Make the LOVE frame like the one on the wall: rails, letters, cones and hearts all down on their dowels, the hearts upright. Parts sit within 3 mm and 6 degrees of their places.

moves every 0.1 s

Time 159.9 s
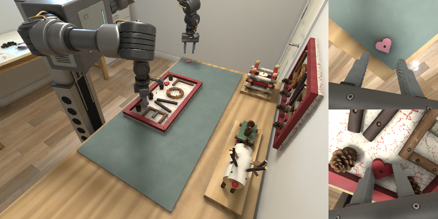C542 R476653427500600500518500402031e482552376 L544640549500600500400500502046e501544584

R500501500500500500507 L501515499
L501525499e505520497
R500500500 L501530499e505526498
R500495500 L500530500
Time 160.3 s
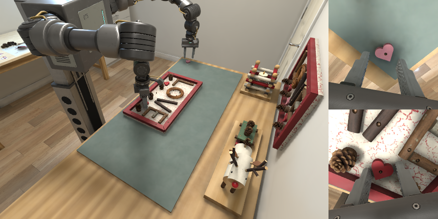C542 R476653427500600500518500402041e482552376 L545650549500600500400500502046e503550583

R500488499 L500524500
R499475496 L499515500
R498462490500500500519 L499507499500501500460
R496456475 L499503499500501500460
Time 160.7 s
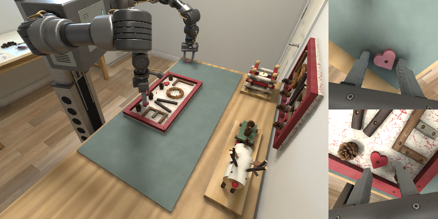C542 R475641424500600500518500402039e480544373 L545656549500600500400500503046e504555582

R494458459 L499501500500500500460
R493468443e457472442 L500499500500499500460
R491477433e448482436 L500499499
R491485437500500500500e448492442
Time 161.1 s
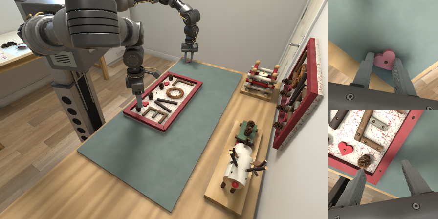C542 R472629401500600500518500402060e463532352 L545656549500600500400500502031e504556582

R493488447e454496454 L500498499
R496493467 L500495500
R498496483 L500489501
R500499494 L499477499
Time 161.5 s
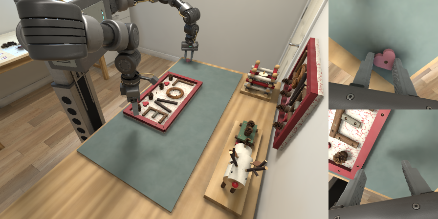C542 R471626389500600500518500402060e450532338 L545653549500600500400500502031e503554582

L496466493
L489464480500499500500
R499500500 L481472468500497500500
L474484454500495500500
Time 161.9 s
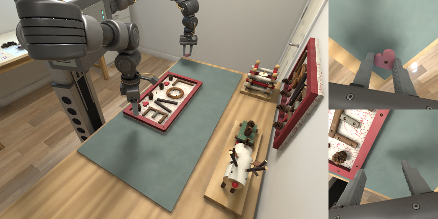C542 R471626389500600500518500402060e449532338 L539640539501600500400501499031e502547582

L470494446500495501500e512494474
L468500442500495501500e515496467
L467500440500495500500
L466500441500494500500
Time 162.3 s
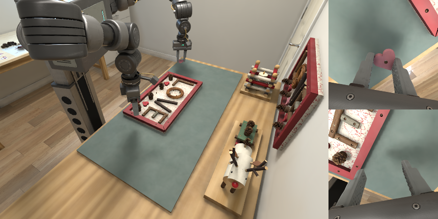C542 R471626389500600500518500402060e449531338 L527639516500600500400500492031e508545570

L466500441500494501500
L467500441500494501500
L467500441500495500500
L467500441499495500500e507496442
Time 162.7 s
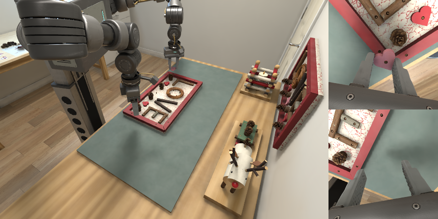C542 R471626389500600500518500402060e449532338 L513640492500600501401500484031e514547550

L467500441499494500500e502488437
L467499441500494500500e498489434
L466500442500494500500
L468499443499495500500
